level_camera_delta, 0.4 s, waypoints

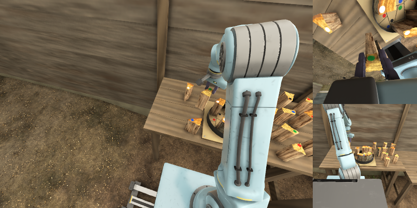R 267 486 488, 0 100 0, 72 0 -70, 30. Base. Camera 733, 0 79 62, 100 0 0

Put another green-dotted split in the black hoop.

R649489427500489500471 B500500500
